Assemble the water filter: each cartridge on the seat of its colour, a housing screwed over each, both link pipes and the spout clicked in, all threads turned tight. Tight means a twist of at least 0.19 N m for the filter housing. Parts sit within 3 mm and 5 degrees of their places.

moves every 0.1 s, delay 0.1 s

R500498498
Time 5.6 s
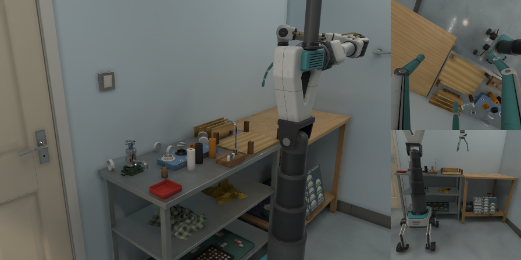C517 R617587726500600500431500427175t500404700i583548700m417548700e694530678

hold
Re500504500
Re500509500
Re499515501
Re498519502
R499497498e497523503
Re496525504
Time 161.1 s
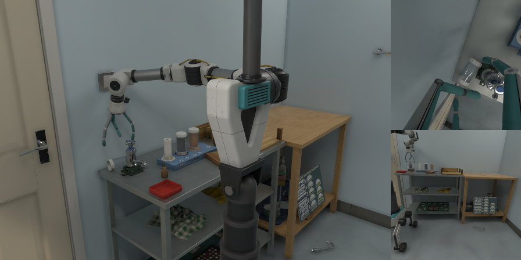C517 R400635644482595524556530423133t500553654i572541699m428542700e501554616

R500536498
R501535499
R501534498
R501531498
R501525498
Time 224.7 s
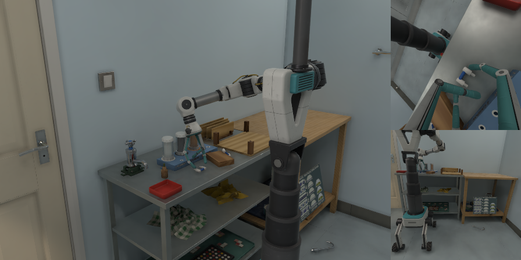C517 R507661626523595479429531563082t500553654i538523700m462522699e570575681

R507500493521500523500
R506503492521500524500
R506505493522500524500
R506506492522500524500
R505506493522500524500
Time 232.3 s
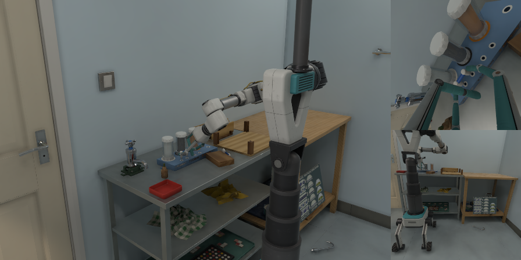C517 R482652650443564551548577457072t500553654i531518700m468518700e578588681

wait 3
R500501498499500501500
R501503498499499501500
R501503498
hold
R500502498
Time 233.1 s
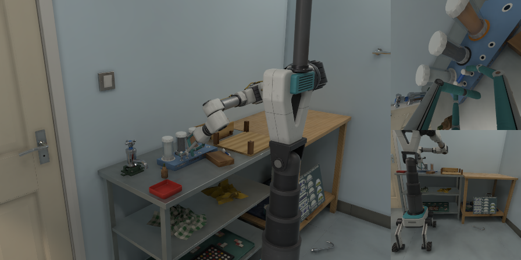C517 R482653649442564550547577457072t500553654i531518700m468518700e579588682

R500503498
R500506499
R500506499
R500507499e501500500
R500506498e499498500
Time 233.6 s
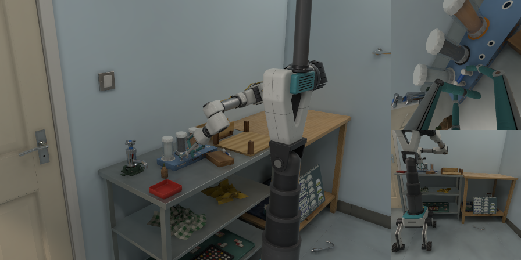C517 R482655649442564550547577457072t500553654i531518700m468518700e579589681

Re499497501
hold
hold
R500499499
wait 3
Ri506504501m493504501
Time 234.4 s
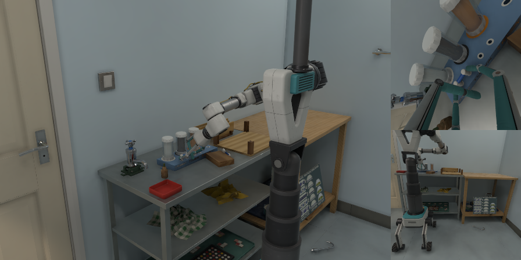C517 R482656649442564550547577457072t500553654i531518700m468518700e579589681

Ri507504501
Rm493504501
Ri505502499m496502499
Ri503502499
Rm499501499
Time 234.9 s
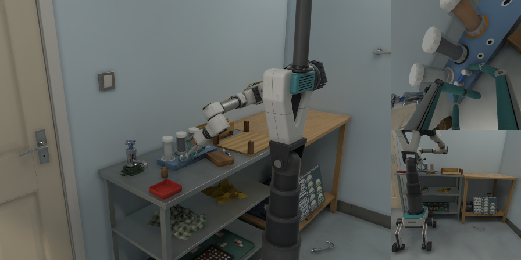C517 R482656649442564550547577457084t500553654i539523700m460523700e579589681

hold
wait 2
R499498499498500498500
R498496500495500494500
R497494502489500488500
R496492503484500482500
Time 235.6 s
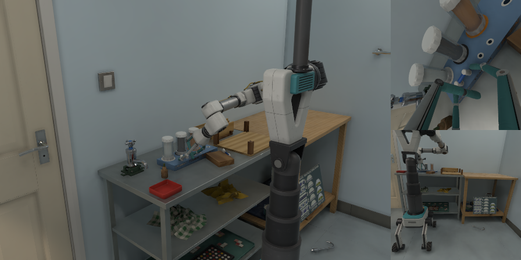C517 R482656649446570547552572453085t500553654i540523700m459523700e578587682

R494490504481500478500
R493489504479500476500
R492490503477500475500
R492491503477501475500
R493492503477501475500
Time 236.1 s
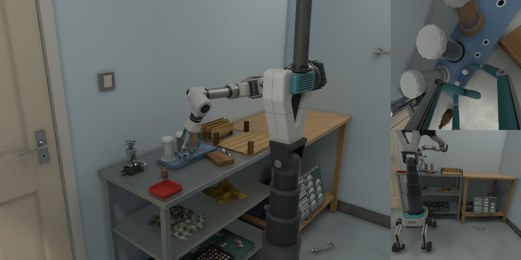C517 R482655650474594523570535437085t500553654i540524700m459523700e574581682

R494493502479500477500
R496495501483500481500
R497496500488500487500
R499497499493500493500
hold
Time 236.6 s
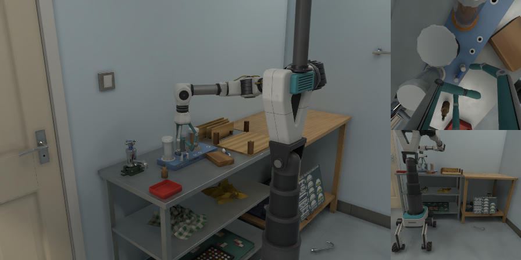C517 R481653650499600501574501433085t500553654i540524700m459523700e566580677

hold
hold
hold
Rt500483519i483490500m518490500
hold
Rt500482518i483490499m517490499
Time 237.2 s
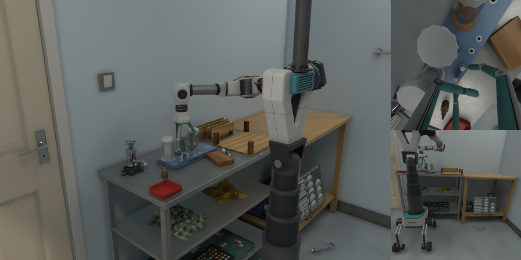C517 R481653650500600500574500433057t500540670i528516700m472516700e566580677

Rt500479516
Rt500479515i497498500
Rt500478514
Rt500476512
Rt500477509
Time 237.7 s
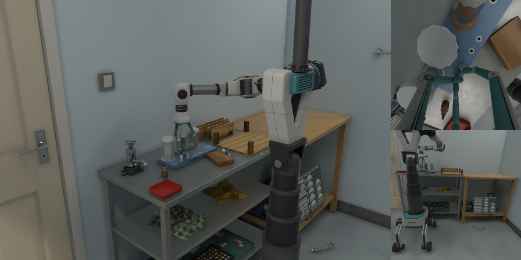C517 R481653650500600500574500433025t500508692i521512700m479512699e566580677

Rt500479507
Rt500481504
Rt500483502
Rt500488501
hold
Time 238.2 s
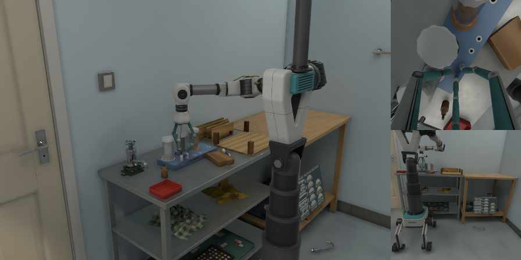C517 R481653650500600500574500433035t500477699i521512700m479512699e566580677

hold
R500503499
R500507499
R500510498
R500510498
R500509498
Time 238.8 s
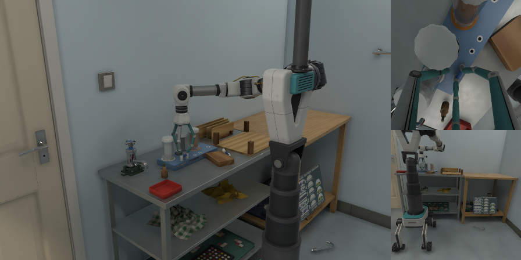C517 R481655650500600500574500433036t500476700i521512699m479512699e566581677

R500512499m499500501
R500514499i499501501m499501502
R500516500i498502502m498502503
R500516499i497502503m497503504
Ri495503504m495503504
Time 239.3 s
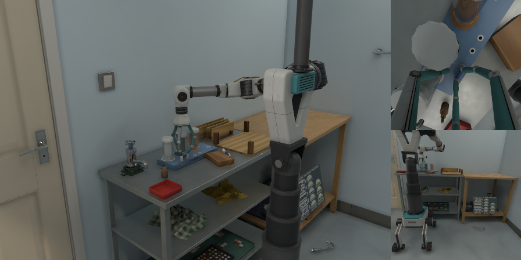C517 R481656650500600500574500433036t500476700i523512698m480512699e566581676

Ri493503504m494504504
hold
R500517499
hold
R500514498
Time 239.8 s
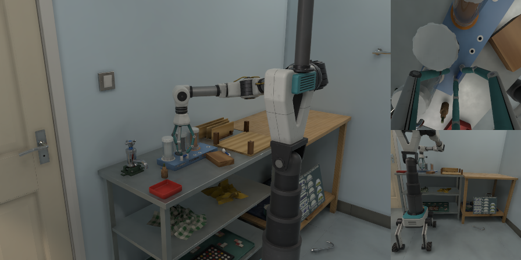C517 R481655650500600500574500433036t500476700i521512700m479512700e565581676

R500510498
R500504498
R500499498
R501497497i501499497m500499498
Ri505500496m500499496
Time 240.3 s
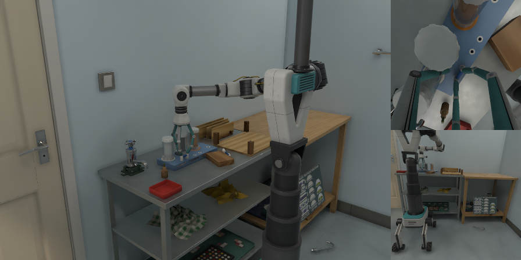C517 R481655650501600500574500433037t500476700i520513702m477514702e565581676

Ri508501496m500498496
R501497499i502500500m500500499
Ri498500501m500500501
Rm501500502
Ri498500501
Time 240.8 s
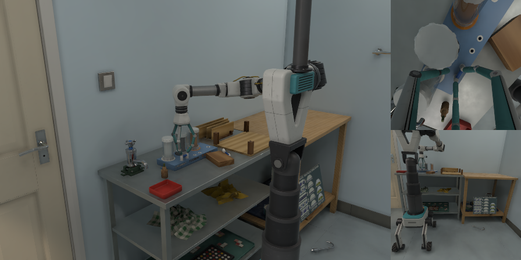C517 R481655650500600500574500433038t500476700i523513699m478512699e566581677

hold
Rt500493500i505503500m495504500
Rt500488500i510506500m490506500
Rt500484500i514508500m485509500
Rt500486500i512507500m487507500
hold
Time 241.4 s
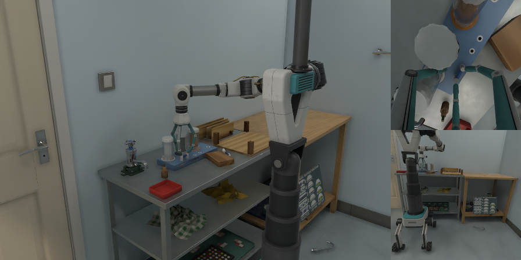C517 R481655650500600500574500433064t500461700i533519700m467519700e566581677

hold
hold
hold
R499500500
R497502502
R496506502
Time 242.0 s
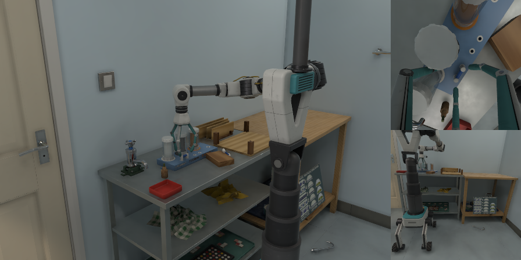C517 R481655650500600500574500433076t500455700i538522699m462522700e566581677

R496510502
R498512501
R499512500
R500509499
hold
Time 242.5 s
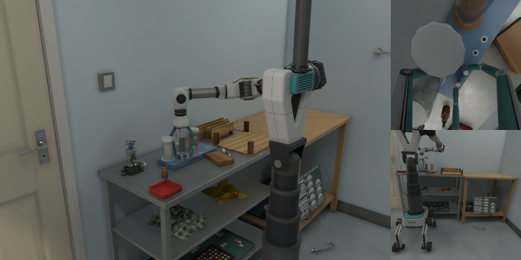C517 R480660651500600500574500433076t500455700i538522699m462522700e566583676

hold
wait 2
Ri497498500m504498500
hold
Ri497498500
Ri497498500m503498500
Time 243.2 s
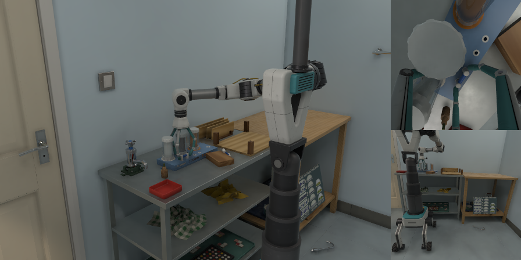C517 R480660651500600500574500433070t500455700i534520699m466519700e566583676

Ri497498500m503498500
Rm503498500
Ri497499500m503499500
Ri497499500m502499500
Ri496499500m503499500
Rm504499500
Ri496499499m504499499
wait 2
R500497499i496499500
R500495499
R500493499
R500493499
R500494498
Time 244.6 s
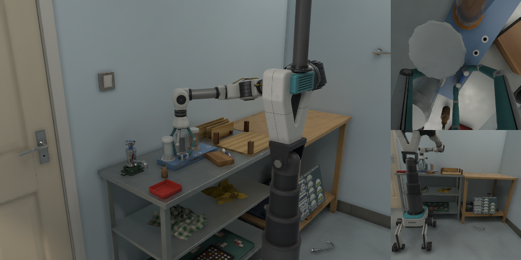C517 R480659651500600500574500433067t500455700i533519700m468518700e566582676

hold
R500497498
R500497498
hold
hold
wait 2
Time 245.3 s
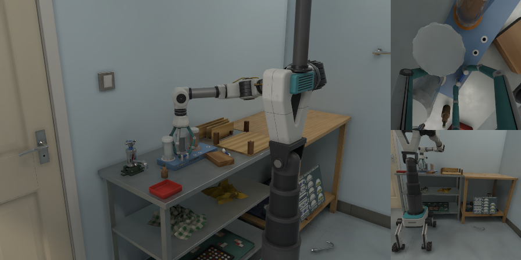C517 R480658651500600500574500433067t500455700i533519700m468518699e566582676

hold
Ri498500500m502500500
R500496499i499500500m499500500
R500491499t500499500i501500500
R500483499t500498500i501501500m498501500
R501469499500498501500t500497500i502501500m498502500
R503456499500495502500i505503500m494504500
R507444500500492504500t500500499i505503499
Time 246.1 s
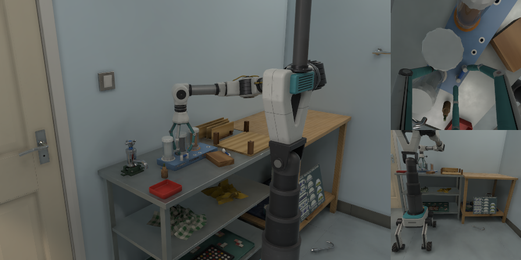C517 R480650651499600500575501434073t500453700i536520700m465520700e566578678

R512438502500489505500t500502500
R518439504500488506500t500503500
R525444506500487507500
R533453509501487507500
R541463511501486507500
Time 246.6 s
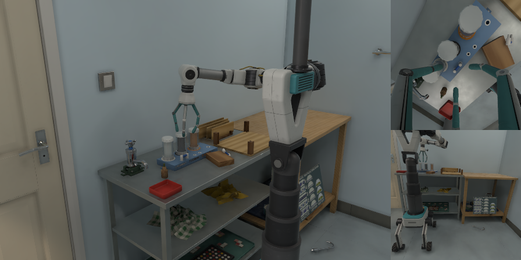C517 R487626653489599499585509448077t500455699i539522699m462522699e577568686

R549476514502485507500
R555488515502484508500
R560500517502484508500i499500500
R562509518503483509500
R563517518503483509500
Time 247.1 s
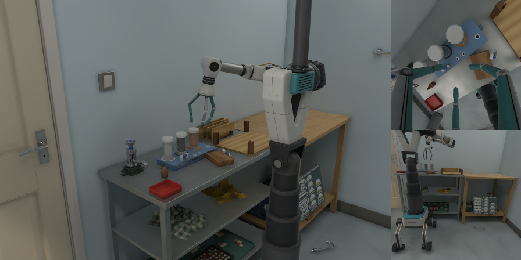C517 R509622661477597499592521468076t500455699i539523699m462522699e605569695

R562524517504482509500
R560529516504483509500
R557534516505484509500
R552540514505485508500
R546546512505486507500
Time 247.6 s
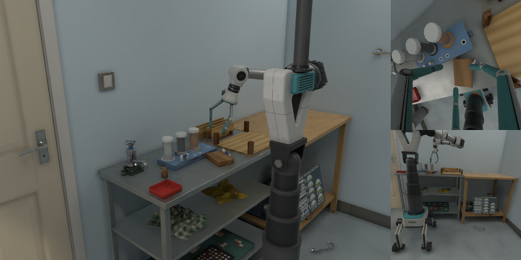C517 R532634668465594498593535493076t500455699i539523699m462522699e643571693

R536551509504488506500
R526552507504490506500
R516543504503493504500
R508532501502496503500
R503517499
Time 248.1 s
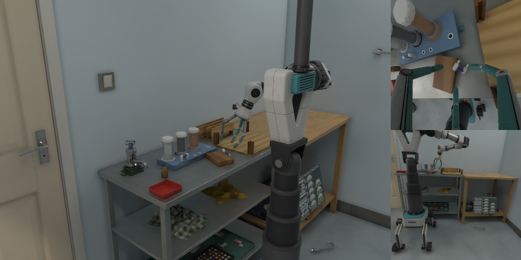C517 R543653672458591497591542507076t500455699i539523699m462522699e659572687

hold
hold
hold
hold
Rt500516501i484491501m516491501
Rt500520499i485491501
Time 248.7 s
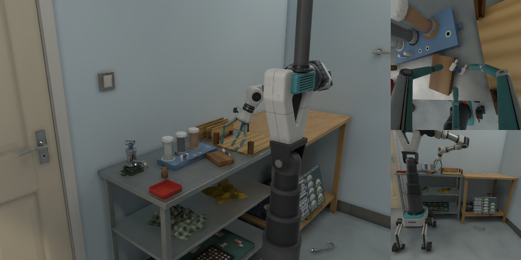C517 R543655672458591497590542507070t500459700i536521700m464520700e660573686

Rt500526495i485491500m516491500
Rt500526493i488493499m512493499
Rt500525491
Rt500524490
Rt500523488
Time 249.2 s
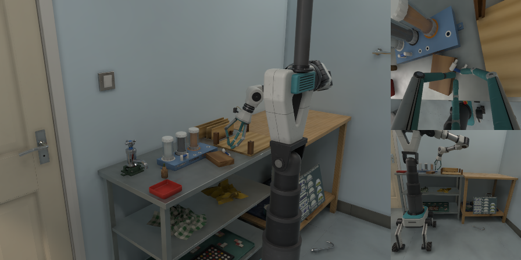C517 R543655672458591497590542507012t500501689i516509699m484509700e660573686

Rt500522487
Rt500521486
Rt500519486
Rt500516488
Rt500514490
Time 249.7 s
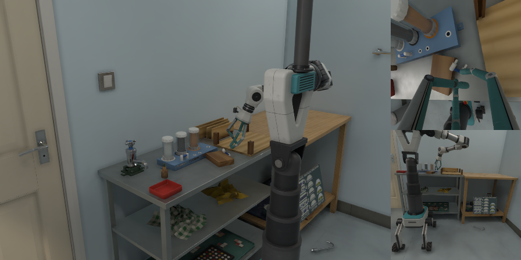C517 R543655672458591497590542507034t500534668i516509699m485509700e660573686

Rt500513491
Rt500512491
R498502499t500504498
R496506499499499500500t500503498e497500501
R493511499498499500500t500503498
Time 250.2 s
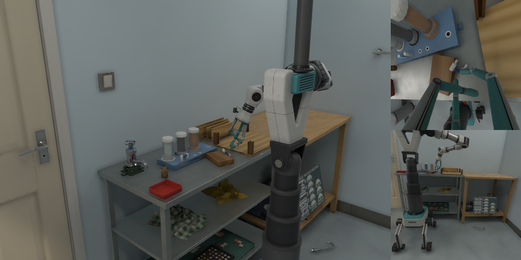C517 R542656672458591497590542507043t500548659i516509699m485509700e659573687

R492515499
R491517498t500504497
R491518497
R492516498
R494512498500500500500
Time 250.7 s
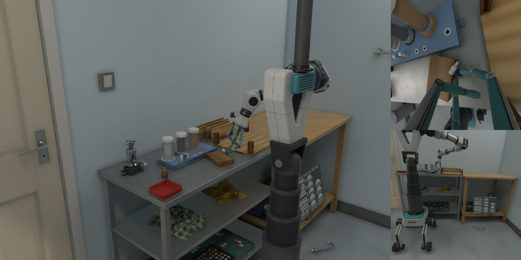C517 R539663671458591495590542507047t500553654i516509699m485509700e655577688

R496508498
hold
R499501498
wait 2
Ri497498501m503499501
hold
